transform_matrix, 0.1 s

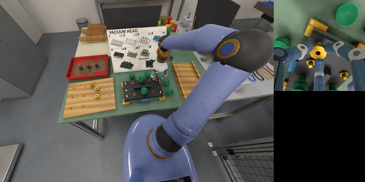R 453 -70 83, 0 0 -100, -100 6 0, 23, tips 0 -21 147, 16 9 146, -17 10 146. Base. Head -9 57. Camera 9 141 636, 53 -8 -84, -15 -99 0
matrix: -0.063 -0.998 -0.001 0.453 -0.998 0.063 -0.004 -0.070 0.004 0.001 -1.000 0.083; gripper: 0.023; thumb: 0.000 -0.021 0.147; index: 0.016 0.009 0.146; middle: -0.017 0.010 0.146
base: 0.000 0.000 0.000
head: -0.150 1.001

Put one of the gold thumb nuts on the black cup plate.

matrix: -0.063 -0.998 -0.001 0.453 -0.998 0.063 -0.004 -0.070 0.004 0.001 -1.000 0.079; gripper: 0.008; thumb: 0.000 -0.007 0.141; index: 0.012 0.001 0.143; middle: -0.012 0.001 0.142
head: -0.149 0.999
